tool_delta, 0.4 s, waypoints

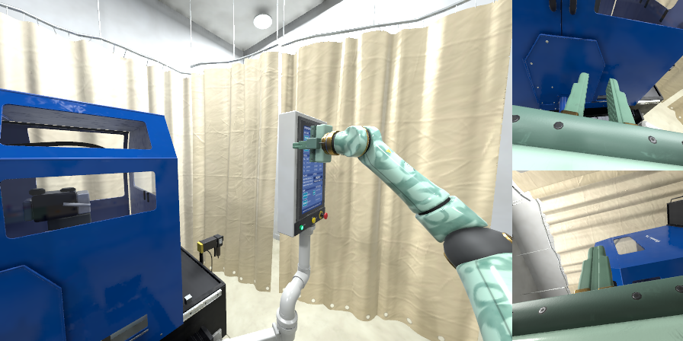R 145 -40 609, -57 -1 82, -1 100 0, 0. L -476 204 214, -49 33 80, 85 -1 53, 26. Base. Head -34 5. Camera 941, 0 8 100, 100 0 0

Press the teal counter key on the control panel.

R500500500500500500501 L500500500 B522398501
